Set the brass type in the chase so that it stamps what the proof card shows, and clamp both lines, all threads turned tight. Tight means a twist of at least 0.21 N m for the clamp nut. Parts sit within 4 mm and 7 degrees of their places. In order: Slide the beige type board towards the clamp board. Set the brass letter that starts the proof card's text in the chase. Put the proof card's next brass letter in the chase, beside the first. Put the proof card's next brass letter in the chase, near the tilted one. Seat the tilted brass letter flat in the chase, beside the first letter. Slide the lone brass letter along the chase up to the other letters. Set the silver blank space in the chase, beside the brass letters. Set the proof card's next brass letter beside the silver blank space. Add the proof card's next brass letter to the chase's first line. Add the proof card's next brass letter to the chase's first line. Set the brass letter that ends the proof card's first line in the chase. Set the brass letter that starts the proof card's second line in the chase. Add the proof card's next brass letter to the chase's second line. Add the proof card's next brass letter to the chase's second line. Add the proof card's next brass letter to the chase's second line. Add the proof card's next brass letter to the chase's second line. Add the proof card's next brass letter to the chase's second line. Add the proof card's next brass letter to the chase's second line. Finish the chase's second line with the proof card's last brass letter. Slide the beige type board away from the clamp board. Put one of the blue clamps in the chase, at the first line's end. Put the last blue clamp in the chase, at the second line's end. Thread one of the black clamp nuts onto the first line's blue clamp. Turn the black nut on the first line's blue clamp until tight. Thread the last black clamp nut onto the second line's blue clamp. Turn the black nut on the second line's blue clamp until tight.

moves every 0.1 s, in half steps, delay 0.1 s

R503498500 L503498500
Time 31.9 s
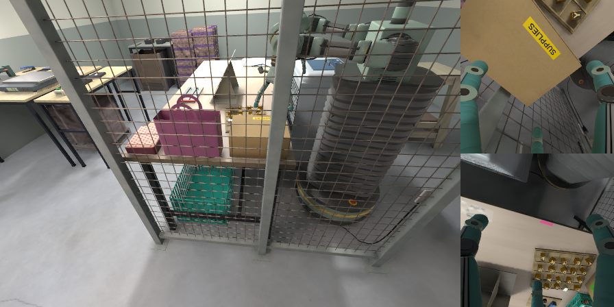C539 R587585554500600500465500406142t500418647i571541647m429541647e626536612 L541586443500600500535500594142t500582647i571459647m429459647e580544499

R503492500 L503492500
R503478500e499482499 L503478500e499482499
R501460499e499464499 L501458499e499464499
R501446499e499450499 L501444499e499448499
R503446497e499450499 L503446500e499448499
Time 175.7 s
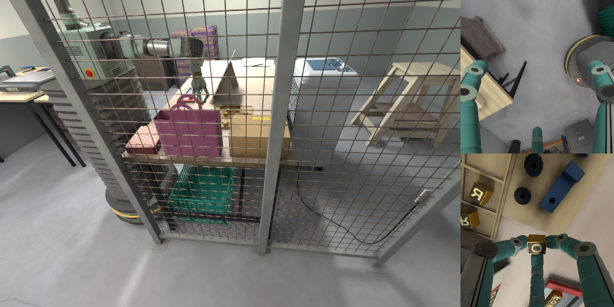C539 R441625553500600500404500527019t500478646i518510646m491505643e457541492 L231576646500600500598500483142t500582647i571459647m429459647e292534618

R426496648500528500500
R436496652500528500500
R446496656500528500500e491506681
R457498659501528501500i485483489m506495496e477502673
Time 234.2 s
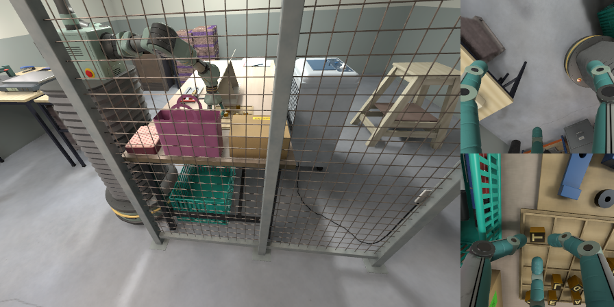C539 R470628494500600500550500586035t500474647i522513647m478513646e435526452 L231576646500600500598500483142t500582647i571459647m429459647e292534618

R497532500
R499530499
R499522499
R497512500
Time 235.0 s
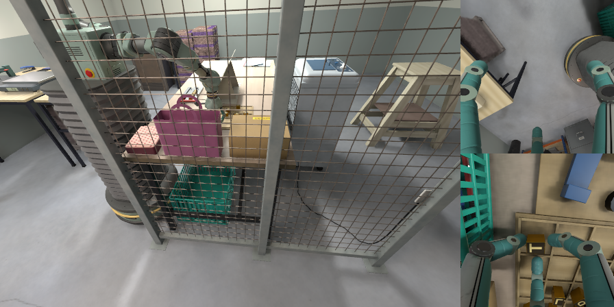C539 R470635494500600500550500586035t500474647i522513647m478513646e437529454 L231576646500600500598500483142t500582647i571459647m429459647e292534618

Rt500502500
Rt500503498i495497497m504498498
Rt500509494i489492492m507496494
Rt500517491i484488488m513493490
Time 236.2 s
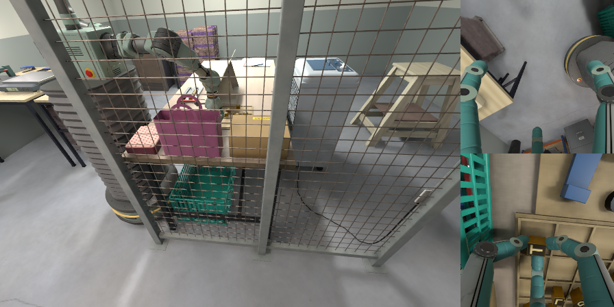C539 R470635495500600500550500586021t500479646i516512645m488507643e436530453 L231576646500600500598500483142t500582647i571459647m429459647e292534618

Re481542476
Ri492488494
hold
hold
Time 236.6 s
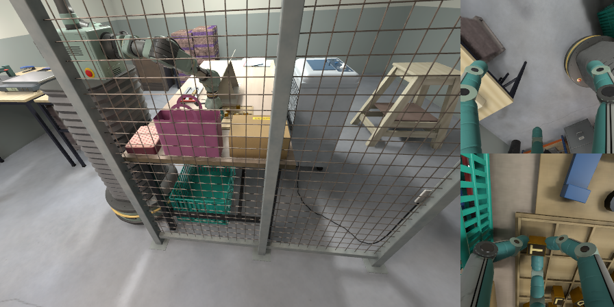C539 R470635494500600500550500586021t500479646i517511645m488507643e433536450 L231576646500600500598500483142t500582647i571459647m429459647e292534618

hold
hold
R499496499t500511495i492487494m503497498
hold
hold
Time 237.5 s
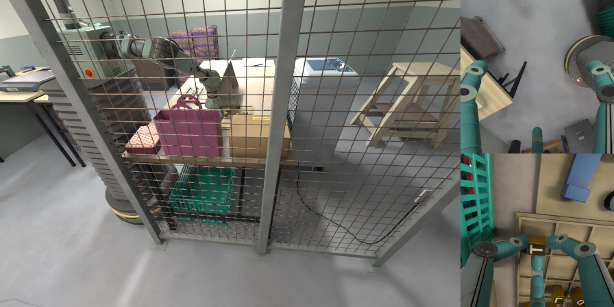C539 R470634494500600500550500587021t500478646i517511645m488507643e432535449 L231576646500600500598500483142t500582647i571459647m429459647e292534618

R489446514500492500500t500513494i491487493m503497498
R477456536500486500500t500515493i489485492m505496497
R459472571500474500500t500516492i487484490m507495496
R442484603500462500500t500517492i486483490m507494496
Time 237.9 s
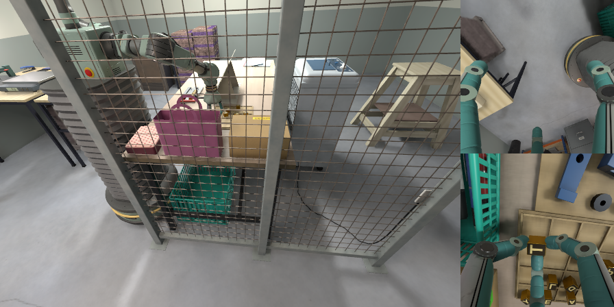C539 R469626496500600500547500589021t500479646i517510645m488507643e432531448 L231576646500600500598500483142t500582647i571459647m429459647e292534618

R430492624500452500500m506495496
R424496633501450501500t500516492
R421498636501448501500e566522587
R421498636501448501500
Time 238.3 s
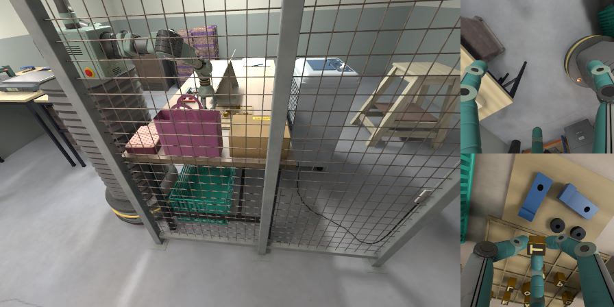C539 R457625518500600500520500598020t500479646i517510645m489506643e442531461 L231576646500600500598500483142t500582647i571459647m429459647e292534618

R420496637503448500500
R420494637501448499500m505496497
R420496637500448500500
R422496638500448500500
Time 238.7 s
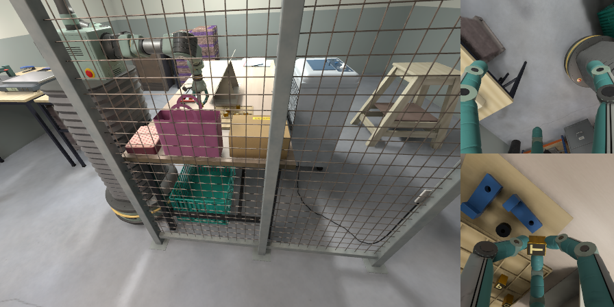C539 R445625538500600500493500600020t500479646i517510645m489506643e451535475 L231576646500600500598500483142t500582647i571459647m429459647e292534618

R420498637501448501500
R420496637501448501500
R420496637501448501500i486482490m504496498
R423496637501448499500e504528671
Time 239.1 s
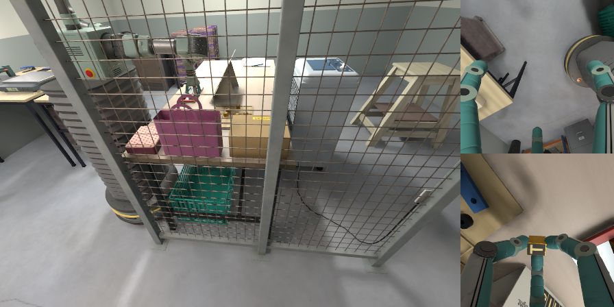C539 R430625565499600500460500592020t500479646i518510645m489506643e459542509 L231576646500600500598500483142t500582647i571459647m429459647e292534618

R423498637501448499500
R423498637501448499500
R424502630500450500500
R428506620501454501500
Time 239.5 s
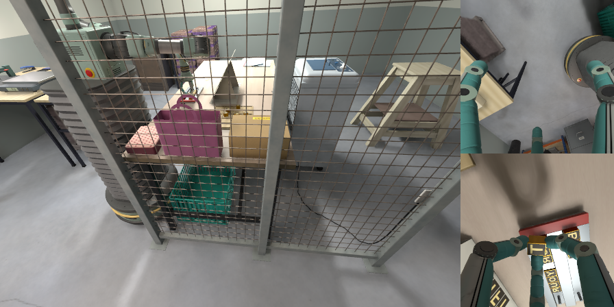C539 R417625588500600500434500575020t500479646i518510646m489506643e456546537 L231576646500600500598500483142t500582647i571459647m429459647e292534618

R445506591501466501500
R464504560503478500500
R482500527501488499500
hold
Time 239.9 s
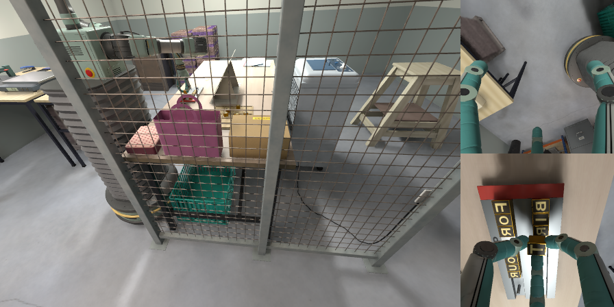C539 R408627603499600500421500561020t500479646i518510646m489506643e451548551 L231576646500600499598500483142t500582647i571459647m429459647e293534618

R497496500i486482489m503496498
hold
hold
R496504504500494500500
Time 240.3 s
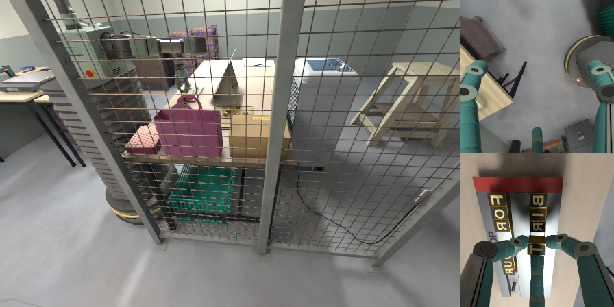C539 R408627604500600500420500560020t500479646i518510645m489506643e451548551 L231576646500600500598500483142t500582647i571459647m429459647e292534618

R494514506500490500500
R494524506500490500500
R496528501
R499526499t500517492m502497499
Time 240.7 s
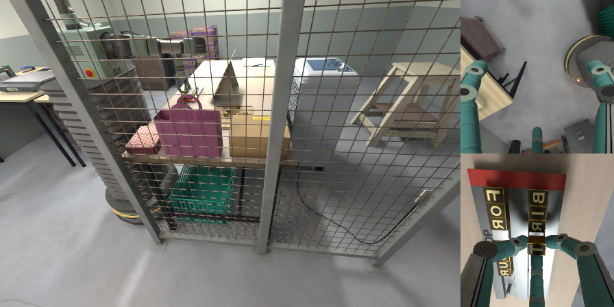C539 R408631605500600500417500556020t500479646i518510645m488506643e450550553 L231576646500600500598500483142t500582647i571459647m429459647e292534618

R499520496e496506507
R499512499
R499506496
R497502494
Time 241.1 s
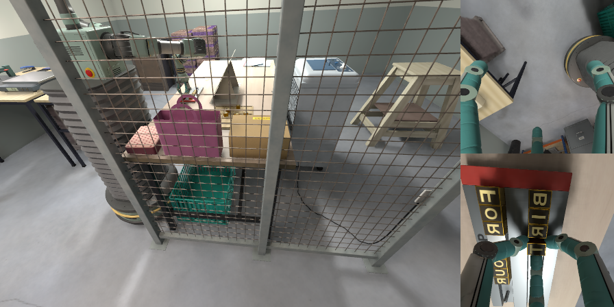C539 R408634605500600500417500556020t500479646i518510645m488505644e449551553 L231576646500600500598500483142t500582647i571459647m429459647e292534618

R496500493t500513494i487489492m503499499
R496498493t500504499i496495498m501499500
Rt500499500i501500500m499500500
Rt500498500i502500500m498501500
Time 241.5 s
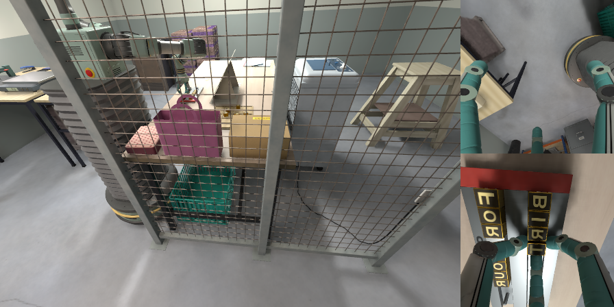C539 R408634604500600500417500556022t500477646i518511646m487506644e449551553 L231576646500600500598500483142t500582647i571459647m429459647e292534618

Rt500497500i503500500m497502500
hold
Rm499501500
hold
hold
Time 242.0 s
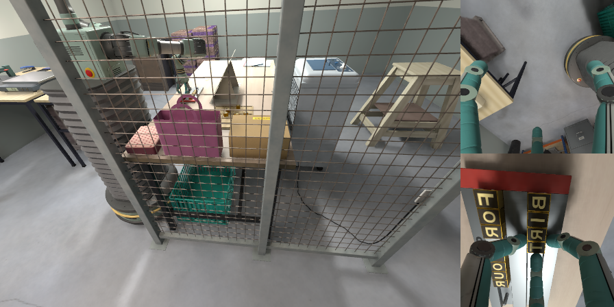C539 R407634604500600500417500556028t500475646i521511646m485507644e449551553 L231576646500600500598500483142t500582647i571459647m429459647e292534618

hold
R499490499
R499482499
R499466499t500501500m498501500
R500456494
R507456476500496500500i500501500m496503501
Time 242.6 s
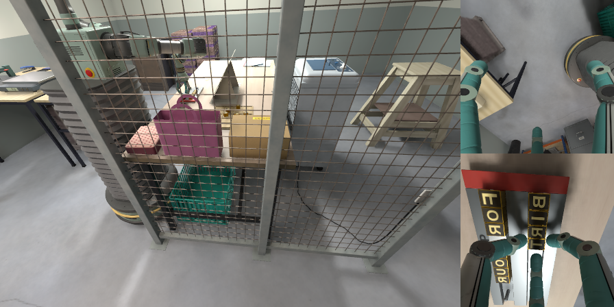C539 R408630604500600500417500556028t500475646i521511646m483508644e450549552 L231576646500600500598500483142t500582647i571459647m429459647e292534618

R518466450500494500500t500499500i501501500m496504502
R534480413500490500500m496504502
R549490380500486500500
R560496358500482500500i501501501m498502501
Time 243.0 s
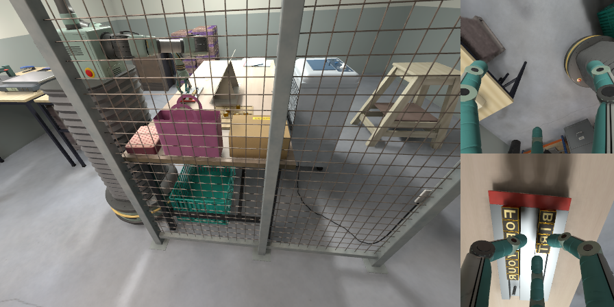C539 R413626592500600500414500551033t500475646i522512646m479512646e455546539 L231576646500600499598500483142t500582647i571459647m429459647e292534618

R566496349500482500500
R571498349500482500500
R574496352500482500500m499500500
R581498356499482499500
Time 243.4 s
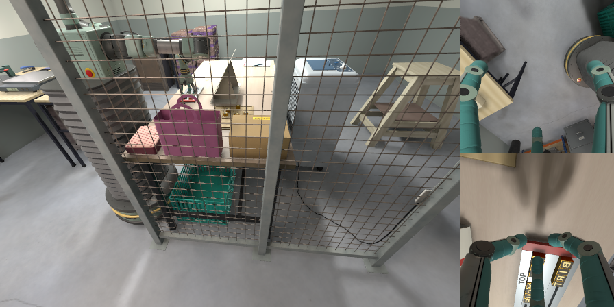C539 R425626567499600501409499542035t500474646i523513647m478513647e459542510 L231576646500600500598500483142t500582647i571459647m429459647e292534618

R587496361499482499500e475470333
R597498368499482499500e465472344
R607498375500482500500e454472361
R617496385500482500500e453476385
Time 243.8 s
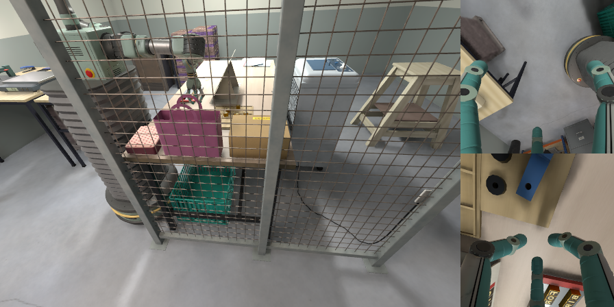C539 R442626545500600500405500532035t500474646i523513647m478513646e454537482 L231576646500600500598500483142t500582647i571459647m429459647e292534618

R626498393500482500500
R634498407499480499500
R640498421499480499500
R639502437499482499500e497496494
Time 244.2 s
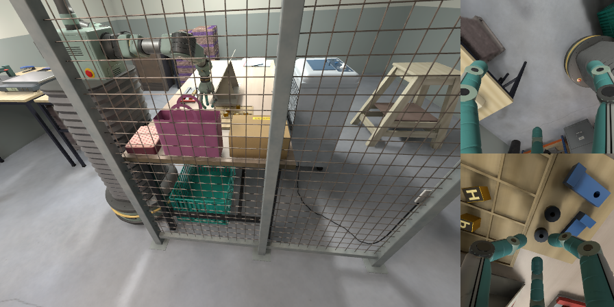C539 R464626529499600500402499521035t500474646i523513647m478513646e448533469 L231576646500600500598500483142t500582647i571459647m429459647e292534618

R631504451501484499500
R599504467501488499500
R563502481
hold
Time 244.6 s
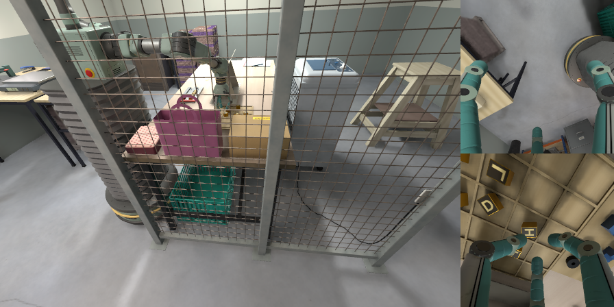C539 R483628522499600500401499514035t500474646i523513647m478513646e449534471 L231576646500600500598500483142t500582647i571459647m429459647e292534618

R510498496499498499500
hold
R499496499
hold
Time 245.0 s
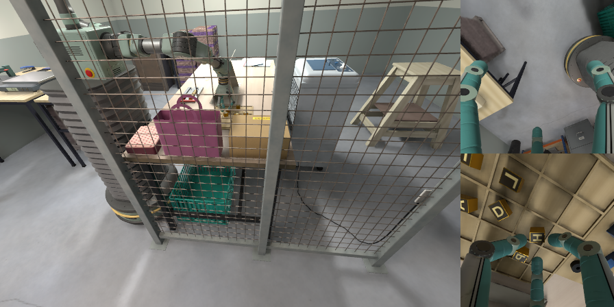C539 R485628522499600500401499513035t500474646i523513647m478513646e449534472 L231576646500600500598500483142t500582647i571459647m429459647e292534618

hold
R497506500
R496516501
R496528501
R497534500500502500500
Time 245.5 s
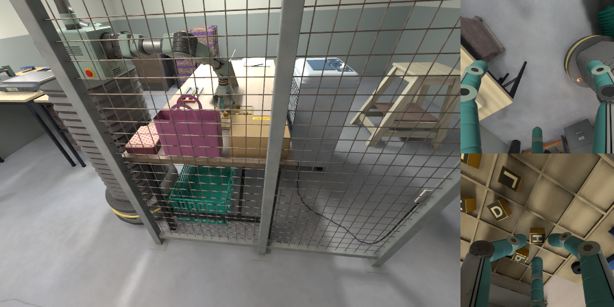C539 R484630522499600500401500513035t500474646i523513647m478513646e450535473 L231576646500600500598500483142t500582647i571459647m429459647e292534618

R499530499
R497522497
R497510497
hold
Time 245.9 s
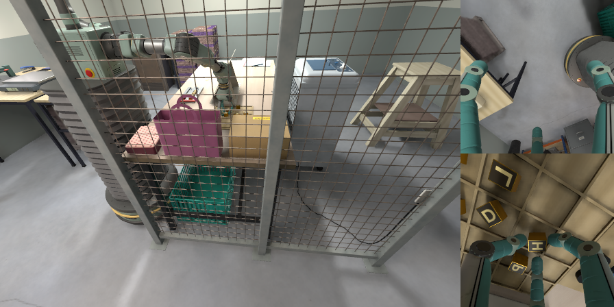C539 R484635522499600500401499514035t500474646i523513647m478513646e451536475 L231576646500600500598500483142t500582647i571459647m429459647e292534618

hold
Rt500503500i496497500m503498500
Rt500511500i489494500m510494500
Rt500511500m510494500
Rt500502499i495497497m503498498
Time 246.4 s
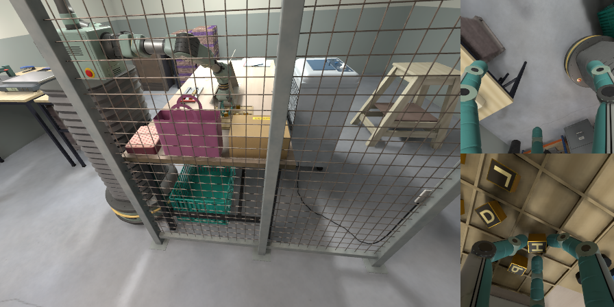C539 R484635522499600500401500514029t500478647i520511647m481511647e451536475 L231576646500600500598500483142t500582647i571459647m429459647e292534618

Rt500506495i488490491m507496494
Rt500512492i482486486m512493490
Rt500515492i484486489m513493492
Ri487486491m509495495
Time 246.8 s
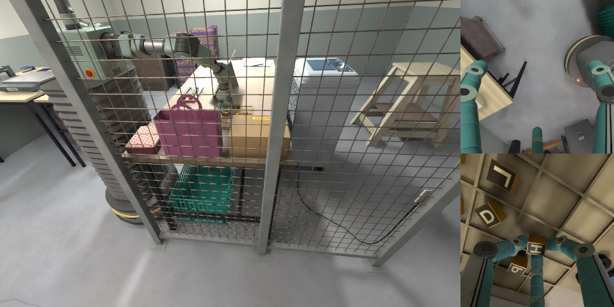C539 R484635522499600500401499514019t500478646i514512645m489506642e451536475 L231576646500600500598500483142t500582647i571459647m429459647e292534618

Rt500510495i494489495m503499499
Rt500510496
Ri493488495
hold
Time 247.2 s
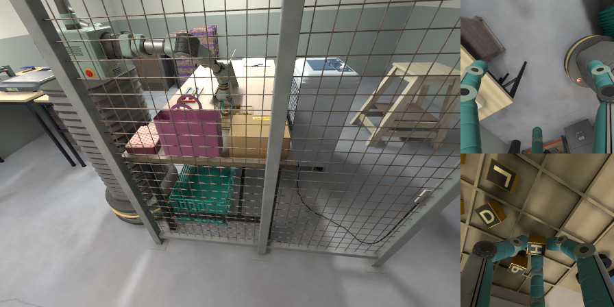C539 R484635522499600500401499514020t500478646i516512645m489506642e451536475 L231576646500600500598500483142t500582647i571459647m429459647e292534618

hold
R499488499
R497478500i493487495m502498499
R497460500
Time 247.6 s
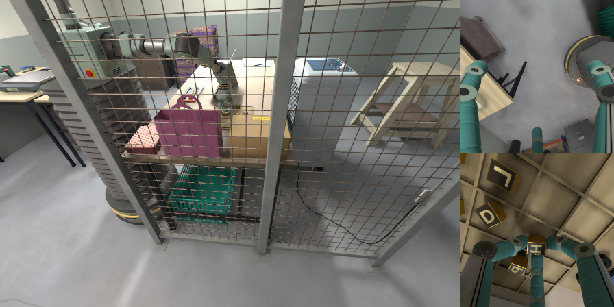C539 R484635522499600500401499514020t500478646i516511646m489506642e451536475 L231576646500600500598500483142t500582647i571459647m429459647e292534618

R493446502e488492478
R473446505501502499500e487488476
R448456514501506499500t500513494i489486492m503497498e487492476
R407476530500512500500t500514493i487485491m505496497
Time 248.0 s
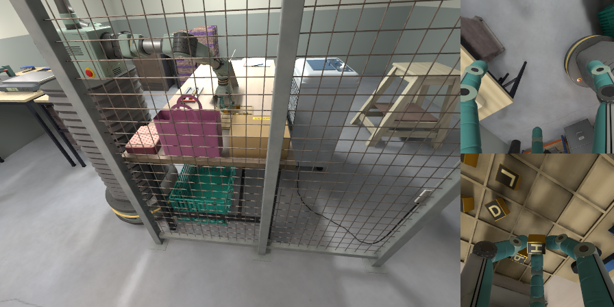C539 R482627523500600500401500515020t500478646i517510646m490506642e448533470 L231576646500600500598500483142t500582647i571459647m429459647e292534618

R376486547500516500500t500516492i485484489m507495496
R355494566500518500500
R351496579500520500500t500515493i486483490m505496497e520518536
R357496593500520500500
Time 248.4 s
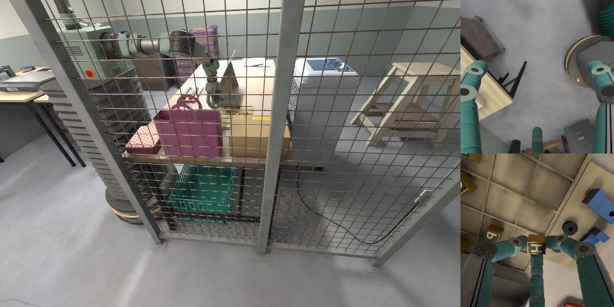C539 R462625531500600500403500523019t500478646i517510646m490505642e449533471 L231576646500600500598500483142t500582647i571459647m429459647e292534618

R367496605501520501500
R379496616501520501500
R387496625501520501500
R397496635500522500500
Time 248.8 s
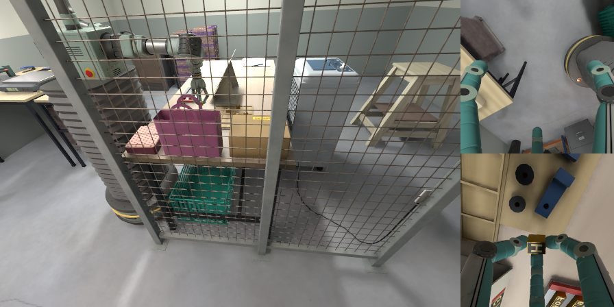C539 R440625549500600500406500534019t500478646i517510646m490505642e456539489 L231576646500600500598500483142t500582647i571459647m429459647e292534618

R405496642500522500500
R413496647500520500500
R419496650501520501500i486482490m504497498e494520690
R425498653501520501500
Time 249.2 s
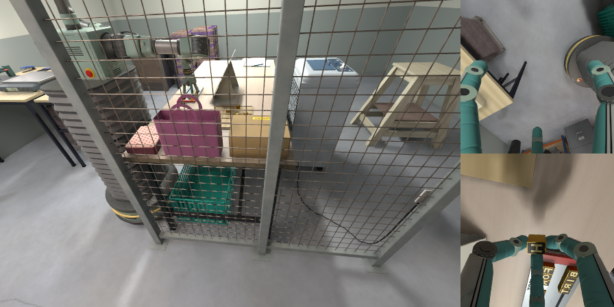C539 R424625573500600500411500546019t500478646i517510646m490505642e459544520 L231576646500600500598500483142t500582647i571459647m429459647e292534618

R432500654501520501500
R439504647500520500500
R445506631500518500500
R459506597
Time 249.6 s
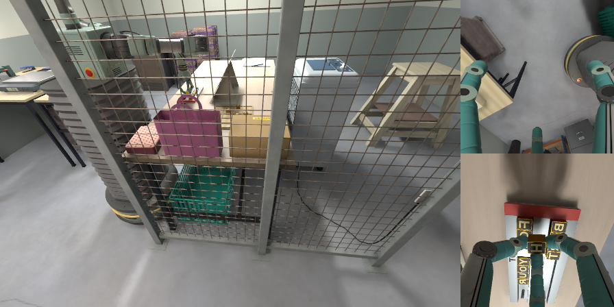C539 R413626599500600499417500556019t500478646i518510646m490505642e452547548 L231576646500600500598500483142t500582647i571459647m429459647e292534618

R474504561503508500500
R488500527t500516492i486482489m503497498
hold
hold
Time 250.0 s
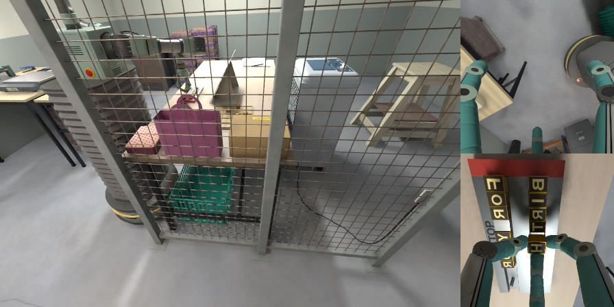C539 R408627609500600500420500560019t500478646i518510646m490505642e449548555 L231576646500600500598500483142t500582647i571459647m429459647e293534618

hold
hold
R497504503500498500500t500515493i486481489m502497499
R497512506500496500500
